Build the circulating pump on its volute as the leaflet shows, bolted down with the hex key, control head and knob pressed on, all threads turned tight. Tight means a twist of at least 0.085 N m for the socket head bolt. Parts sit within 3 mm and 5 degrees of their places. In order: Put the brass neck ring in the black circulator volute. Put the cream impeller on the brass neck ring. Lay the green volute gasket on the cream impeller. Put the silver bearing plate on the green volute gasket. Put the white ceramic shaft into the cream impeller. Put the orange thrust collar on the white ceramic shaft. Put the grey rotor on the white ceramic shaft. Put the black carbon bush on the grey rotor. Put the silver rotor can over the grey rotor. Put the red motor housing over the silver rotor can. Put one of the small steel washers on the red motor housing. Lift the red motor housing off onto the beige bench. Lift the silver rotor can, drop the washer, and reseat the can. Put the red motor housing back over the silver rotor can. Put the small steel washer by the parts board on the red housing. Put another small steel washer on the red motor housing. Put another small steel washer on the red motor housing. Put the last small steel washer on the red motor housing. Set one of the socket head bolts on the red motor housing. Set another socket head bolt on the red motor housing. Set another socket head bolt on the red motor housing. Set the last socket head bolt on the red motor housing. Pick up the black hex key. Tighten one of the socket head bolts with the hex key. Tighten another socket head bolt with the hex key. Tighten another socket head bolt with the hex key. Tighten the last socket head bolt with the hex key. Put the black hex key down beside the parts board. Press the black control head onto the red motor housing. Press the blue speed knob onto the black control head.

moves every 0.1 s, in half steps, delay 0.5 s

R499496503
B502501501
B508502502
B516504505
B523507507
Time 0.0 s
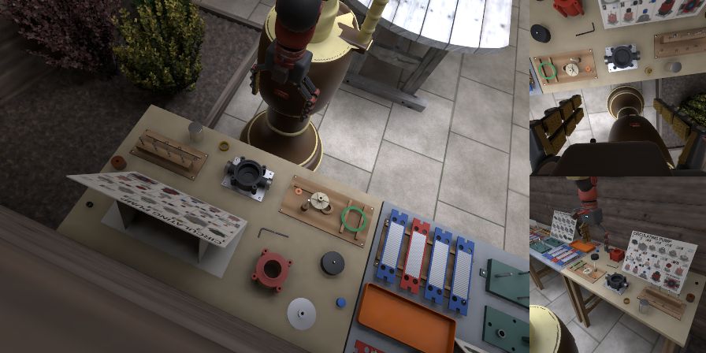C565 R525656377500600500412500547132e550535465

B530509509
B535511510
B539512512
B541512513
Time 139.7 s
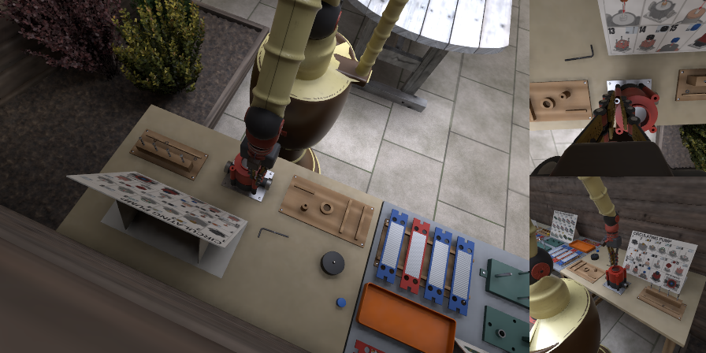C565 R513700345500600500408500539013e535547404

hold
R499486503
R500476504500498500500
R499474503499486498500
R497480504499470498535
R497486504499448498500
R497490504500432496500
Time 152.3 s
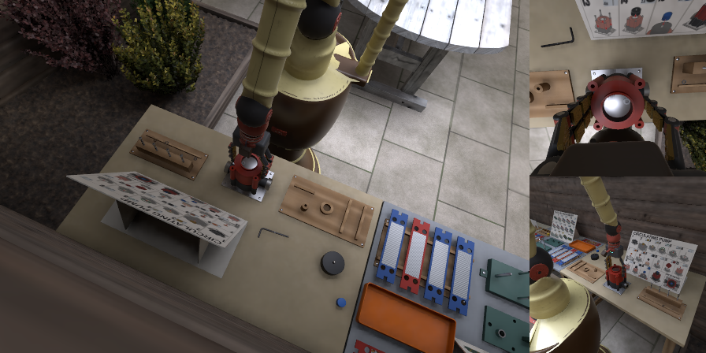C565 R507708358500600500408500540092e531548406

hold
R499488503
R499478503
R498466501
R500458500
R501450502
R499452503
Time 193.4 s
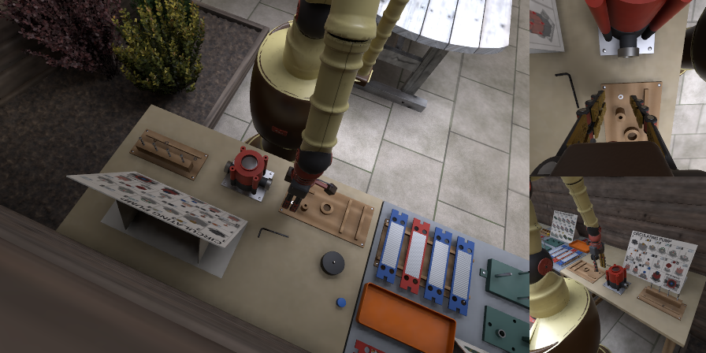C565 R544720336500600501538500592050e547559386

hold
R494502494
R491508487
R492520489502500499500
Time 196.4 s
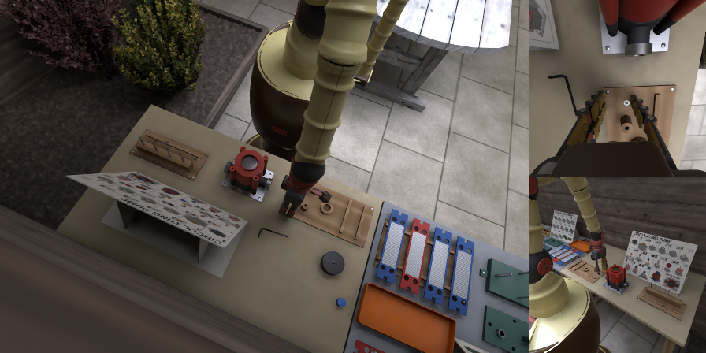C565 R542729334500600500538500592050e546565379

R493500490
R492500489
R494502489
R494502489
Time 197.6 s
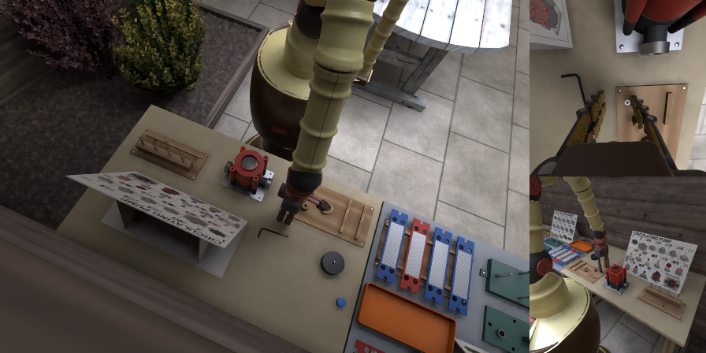C565 R540729327501600501538499592050e544567376

R495500491
hold
R498498501
R499494503
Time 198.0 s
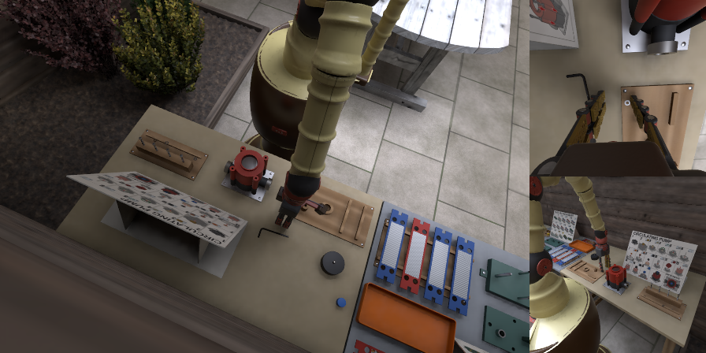C565 R539729325500600501538499592051e544568375

R499488507504500498467
R502490512517498493500
R502494512532500488500
R504498512539500484500
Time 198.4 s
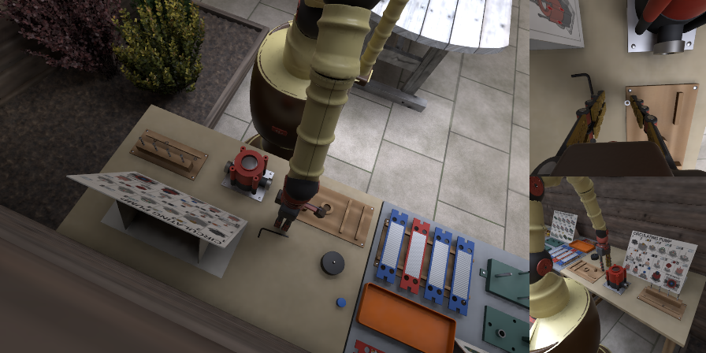C565 R538729323500600501538499592051e543569374

R503498510536500483500
R501498511527500488500
R500496509519500492500
hold
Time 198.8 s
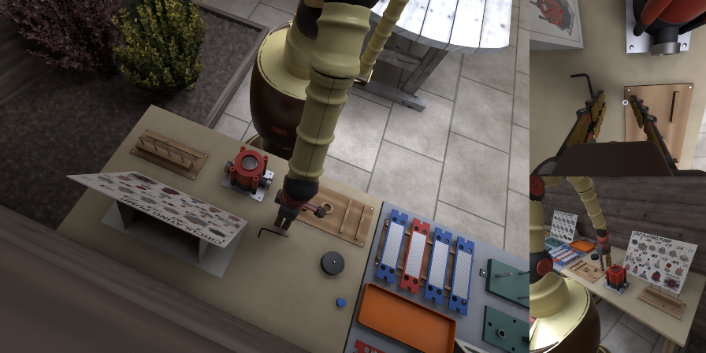C565 R538728324502600506538494592050e543569373

hold
hold
hold
hold
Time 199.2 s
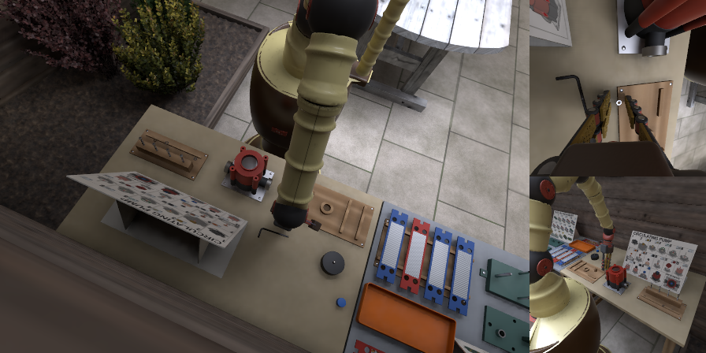C565 R539729325512595530536468587024e539576365

hold
R500498504
R500502504501500497500
R502506504
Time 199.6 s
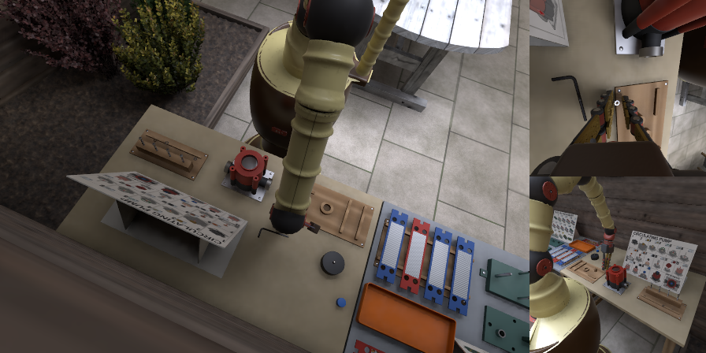C565 R539728326513593534535464586017e539578363

R499508503
R499508503
R499508503
R500496504
hold
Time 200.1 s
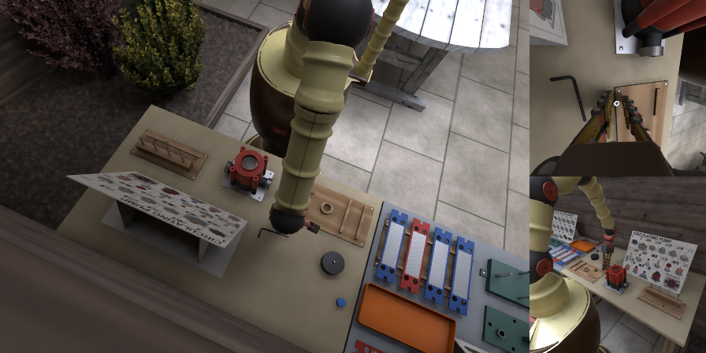C565 R539729326514593534535463586017e538578363

hold
hold
hold
hold
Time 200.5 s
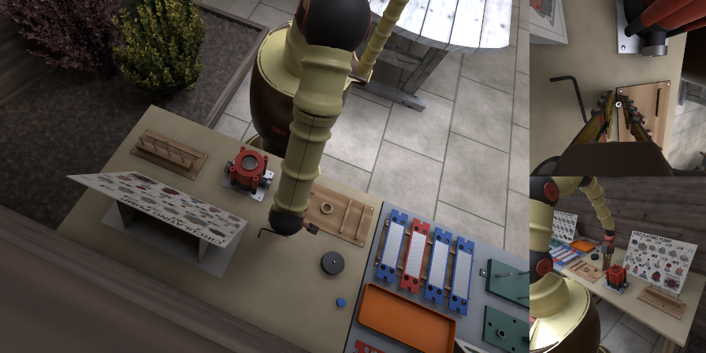C565 R539731326514593534535463586017e538579362

hold
hold
hold
R499498503
R499500503500500500483
hold
R499500503
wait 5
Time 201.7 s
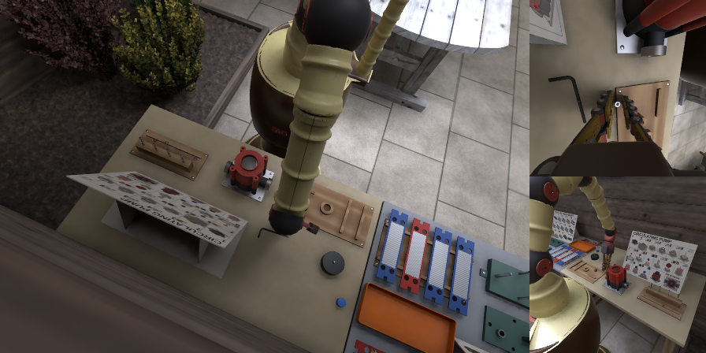C565 R539730326514593534535463586017e538579362

hold
R500498504500500500500
hold
hold
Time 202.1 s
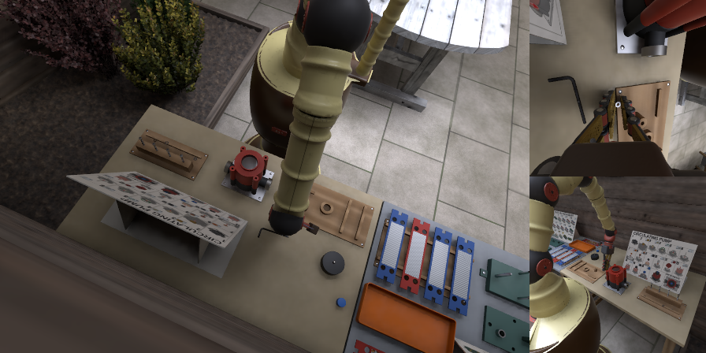C565 R539731326514593534535463586010e538580362

hold
hold
R498486501
R497470499
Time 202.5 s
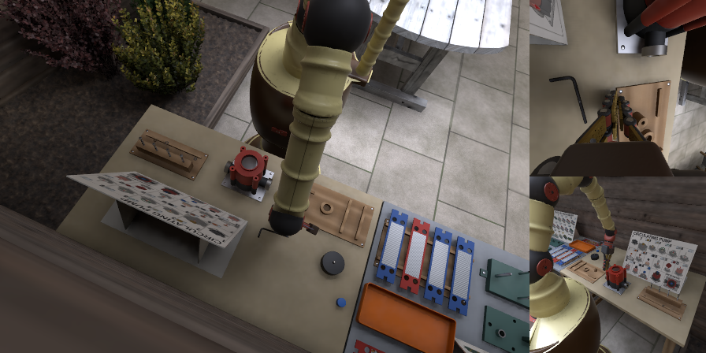C565 R539731326514593534536463586001e538579362

R492448502498496501500
R487428509496490502500
R473410521490480503500
R458398531486468503500
R443400542480458506500
R433408549478450505500
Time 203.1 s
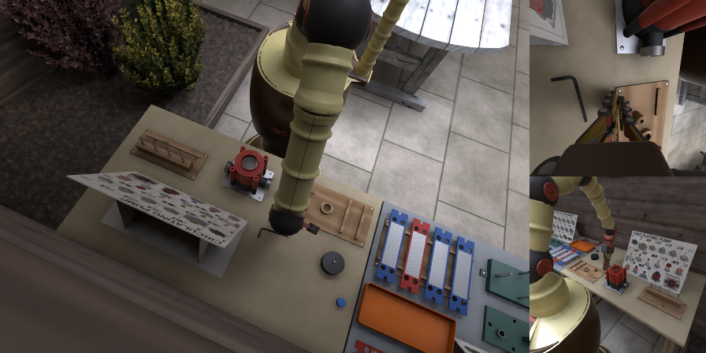C565 R539728325514593534535463586001e538578363

R425428555474444502500
R422448557473442501500
R430476553477448499500
R445496541481456499500
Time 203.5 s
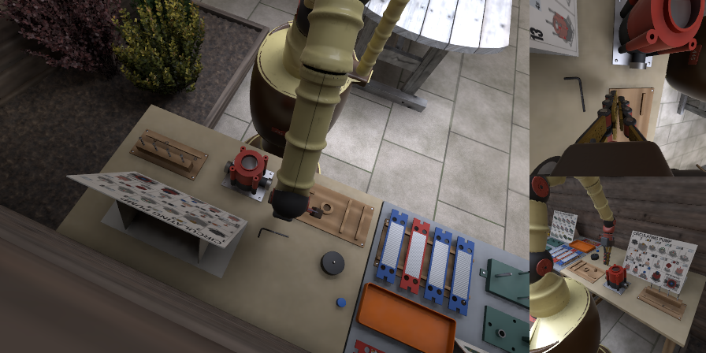C565 R534712329508595529524470592001e539563375

R462510527488468499500
R477508517493482499500
R489504510497492499500
R496498505
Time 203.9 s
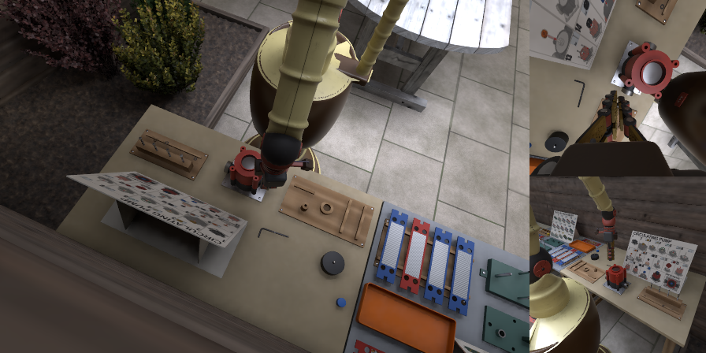C565 R519697339500599511487489599001e538548398

hold
hold
hold
hold
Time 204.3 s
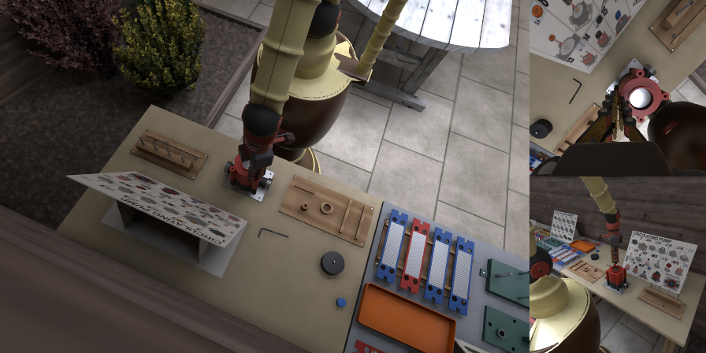C565 R511697345500600501464499593001e535546406

hold
R499500503
R499504503
R499506503
R499506503
R499508503
R499508503
R498506501
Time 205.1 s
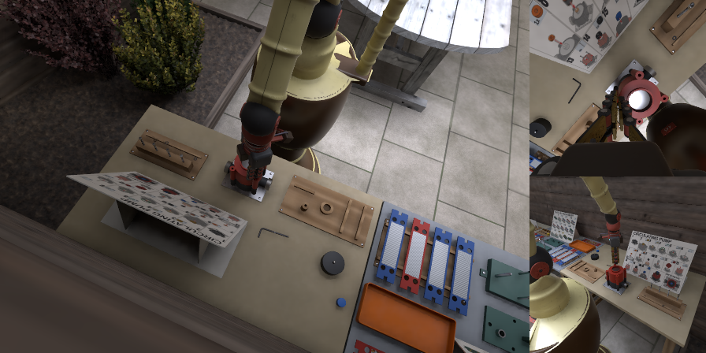C565 R510698346500600500463500593001e535546406

R498504501
R499496503
hold
hold
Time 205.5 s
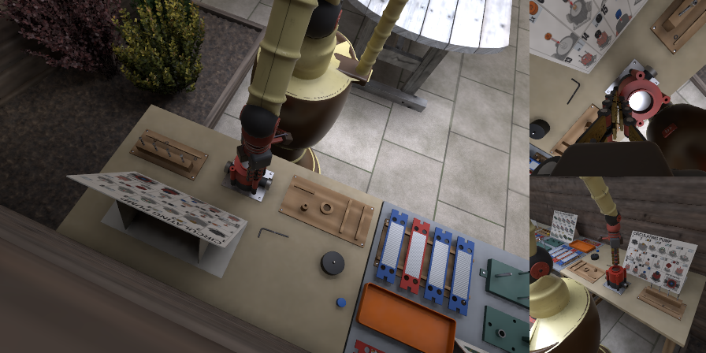C565 R510700346500600501463499593001e534547405

R499498503
hold
hold
R498496501
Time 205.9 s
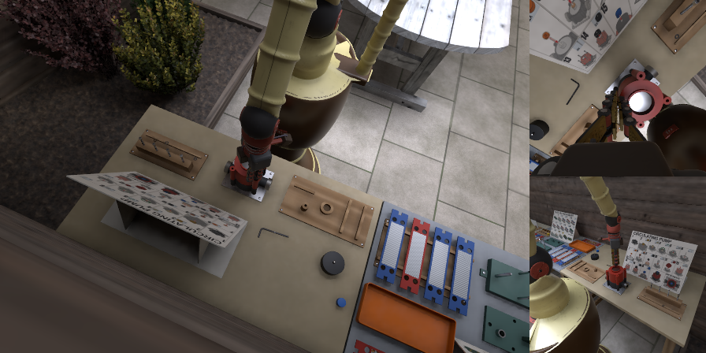C565 R510701346500600500463500593001e534547404

R498494501498500501510
R499494503498500501505
hold
R499498503
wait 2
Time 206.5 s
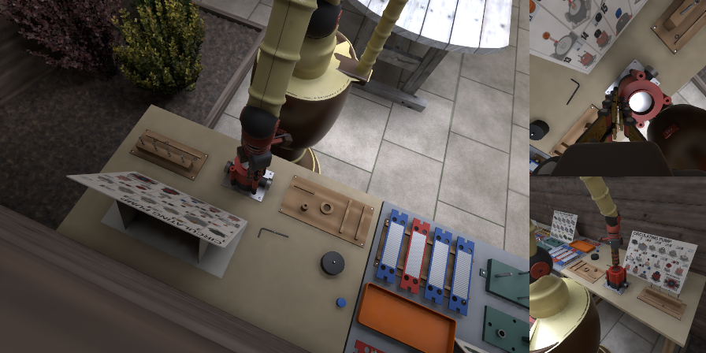C565 R510701346500600500463500593001e534547404

hold
hold
hold
R498494501
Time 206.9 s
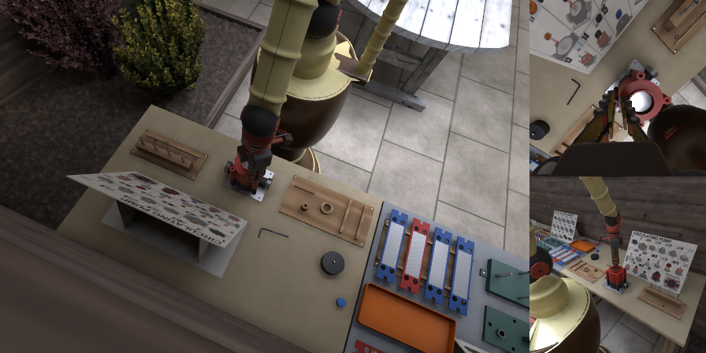C565 R510700346499600500463500593011e534547405

R498492496
R501492493
R503494494
R504492495
R503488496499498498515
R499484503
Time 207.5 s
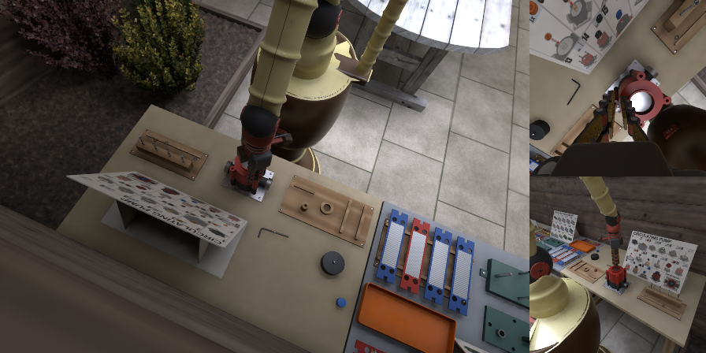C565 R510700345500600500463500593011e534547405

R497484506500500500500
R497488508
hold
hold
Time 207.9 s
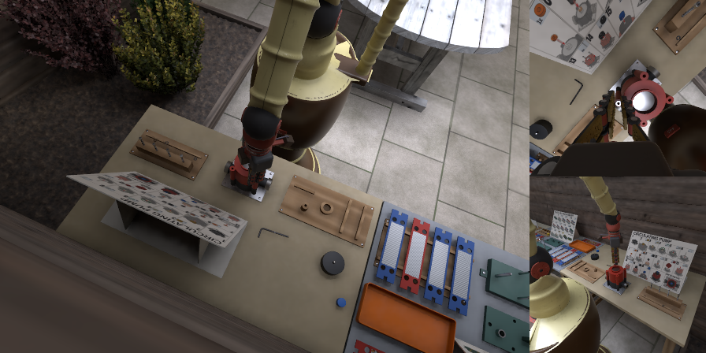C565 R511699344500600500463500593011e535547404

hold
hold
hold
hold
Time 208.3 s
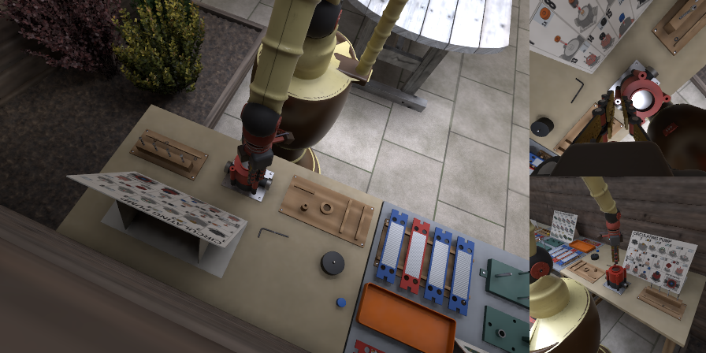C565 R511697344500600500463500593017e535546406

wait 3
R489486508500506500494
R473478517500514500500
R440476536499532498500
R410482557499548498500
R389492568500558500500
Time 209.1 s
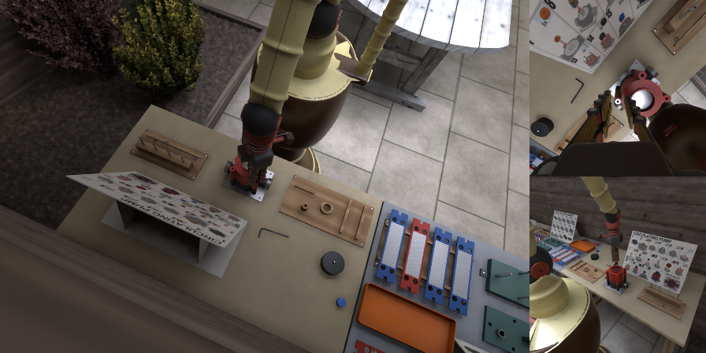C565 R511697344500600500463500593026e535546406

R383502571503560501500
R383512571503562501500
R383516569504560503500
R383524571502546504500
